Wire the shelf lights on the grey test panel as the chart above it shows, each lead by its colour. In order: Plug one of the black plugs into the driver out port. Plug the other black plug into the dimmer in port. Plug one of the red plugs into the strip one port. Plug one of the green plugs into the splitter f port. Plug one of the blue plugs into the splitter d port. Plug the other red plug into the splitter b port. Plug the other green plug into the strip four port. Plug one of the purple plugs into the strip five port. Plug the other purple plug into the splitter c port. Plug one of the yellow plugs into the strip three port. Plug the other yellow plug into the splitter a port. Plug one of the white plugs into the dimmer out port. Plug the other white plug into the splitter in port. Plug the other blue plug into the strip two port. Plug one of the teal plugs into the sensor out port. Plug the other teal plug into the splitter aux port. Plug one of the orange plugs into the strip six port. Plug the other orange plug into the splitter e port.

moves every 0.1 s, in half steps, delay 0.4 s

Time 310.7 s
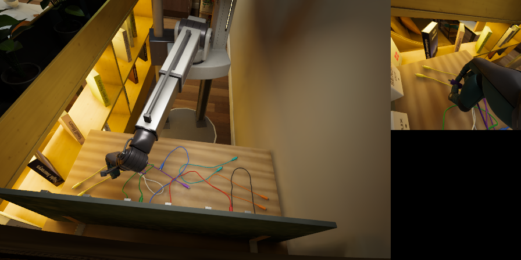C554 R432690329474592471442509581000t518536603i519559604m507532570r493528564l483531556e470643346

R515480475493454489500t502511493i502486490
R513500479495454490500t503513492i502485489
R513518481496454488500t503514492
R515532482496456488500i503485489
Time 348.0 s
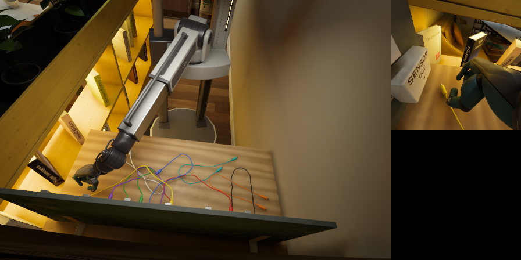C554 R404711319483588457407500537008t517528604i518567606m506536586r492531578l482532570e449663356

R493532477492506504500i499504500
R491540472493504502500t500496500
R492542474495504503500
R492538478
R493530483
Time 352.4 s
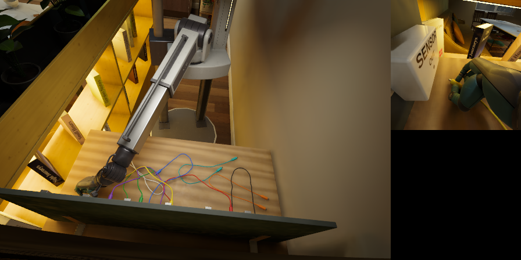C554 R401725311479586453409500541000t518537603i519558603m507532570r492528565l483531557e447677348

R511430544l501500500
R518422540500496500500
R524420536497494501500t502509495i501490494
R530420531497494501500t502510494i501488493m500501501
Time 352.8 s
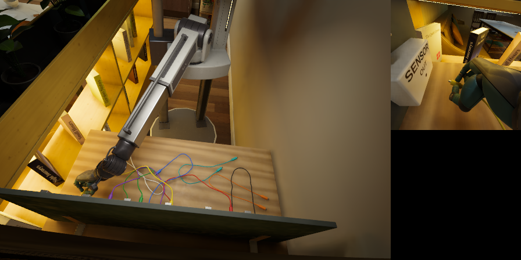C554 R402717317479586453409500541000t517537604i519558604m507532570r492529564l483531556e448671353

R532420525497494501500t502512492i501487491
R532420524497492501500t502514491i502485490l500500501
R533420526497492501500t503516490i504484489
R533420526497492501500
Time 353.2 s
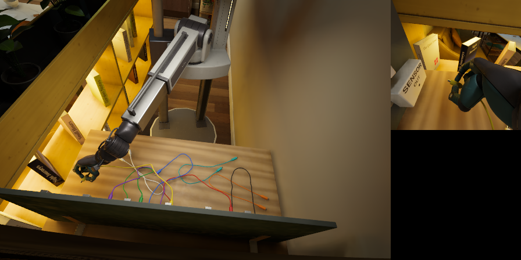C554 R405702325480585451408500538000t518537604i521558604m507532569r492529564l483531556e452656364

R534422524497492501500
R542426520497492501500t503516489
R554434516497494501500
R570450511
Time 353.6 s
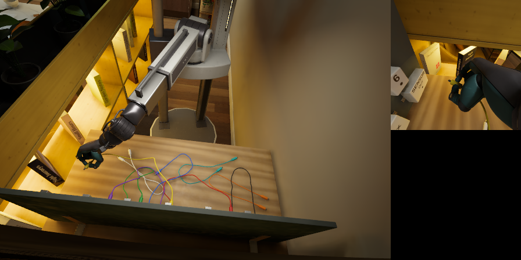C554 R413681332482584448405500532000t518537604i519558604m507533570r492529564l483531556e458641373

R582462502498498499500
R588472496
R589482494
R590492495
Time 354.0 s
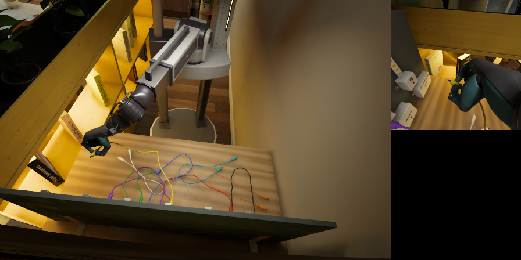C554 R424666336484583446404500527000t518537604i519558604m507533570r492529564l483531556e466628381

R591498493501498498500
R591512493501496496500
R589526492501496496500
R585540493502496494500
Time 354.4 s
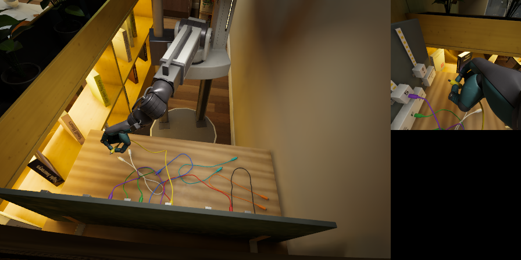C554 R444660336485582445404500527000t518537604i519558604m507533570r492529564l483531556e482623383

R579552491502494494500
R577556490502494494500
R577556490503494492500
R574556487503494492500
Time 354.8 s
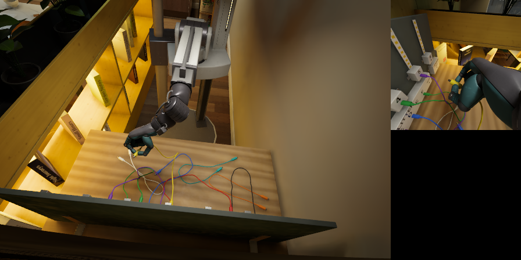C554 R464664335487583445403501525000t518537604i519558604m507533570r492529564l483531556e498624383

R573558484502494494500
R572558480502492494500
R568560474503492492500
R561564464503492492500
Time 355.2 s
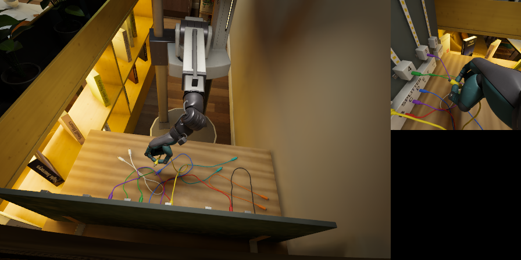C554 R481676333493584446402505521000t518537604i519558604m507533570r492529564l483531556e510632382

R551564454502492494500
R538564443502492494500
R526564437502492494500
R514556433501492496500t502517489i504483488
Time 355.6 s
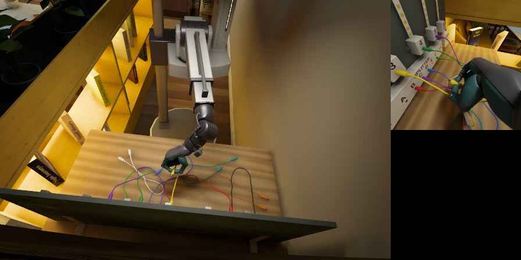C554 R495687329498584447402508517000t518537604i519558604m507533570r492529564l483531556e521642379

R507550435501492496500
R503538442
R500526451501498498500
R499514466t502516490i504485489
